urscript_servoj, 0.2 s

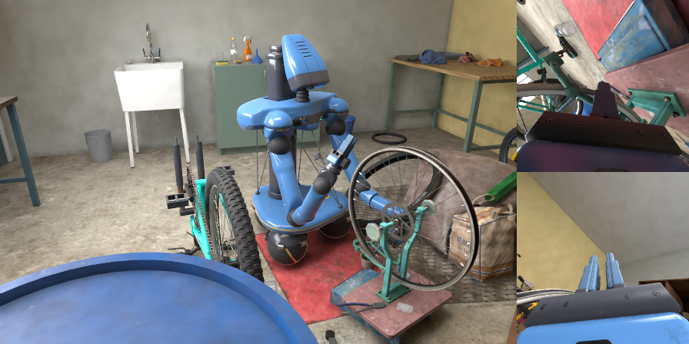R joints 17 26 121 127 -44 63, 501 -216 797, 20 52 83, 10 -85 51, 16. L joints -10 32 57 56 -93 -47, 571 -54 226, -19 -80 -56, 78 22 -58, 0. Torso joints 10. Base. Camera 1401 -1461 1270, -71 59 -38, 65 76 -2
servoj([0.2986, 0.4530, 2.1093, 2.2101, -0.7732, 1.0966]) # right
rq_move(211) # right
servoj([-0.1674, 0.5655, 0.9969, 0.9711, -1.6221, -0.8270]) # left
rq_move(255) # left
set_torso([0.010])
set_base([0.000, 0.000, 0.0000])

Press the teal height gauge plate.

servoj([0.2986, 0.4527, 2.1101, 2.2089, -0.7733, 1.0977]) # right
servoj([-0.1364, 0.5663, 1.0205, 0.9712, -1.6622, -0.8303]) # left
rq_move(253) # left
set_base([0.000, 0.000, 0.0001])
